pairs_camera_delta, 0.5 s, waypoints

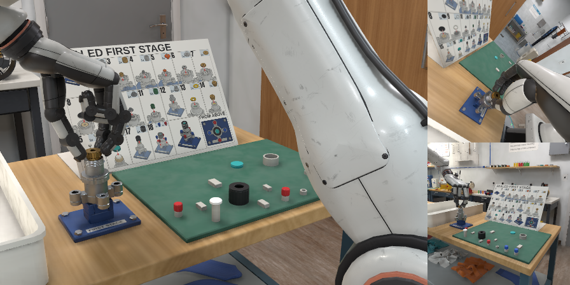R -208 6 793, 11 96 27, 79 -25 56, 20, tips 21 45 177, 34 86 178, 8 87 178, -14 59 84, -31 57 76. Base. Camera 406, 0 -95 -32

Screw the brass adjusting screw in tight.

position x=+0 y=+0 z=+0 rotation rx=-0.5 ry=-0.8 rz=-0.8 grip=+4 thumb thumb_x=+0 thumb_y=-2 thumb_z=+0 index index_x=+0 index_y=+3 index_z=+0 middle middle_x=+0 middle_y=+3 middle_z=+0 ring ring_x=+0 ring_y=+0 ring_z=+1 little little_x=+0 little_y=+0 little_z=+0 | base forward=+0 left=+0 turn_left=+0.0
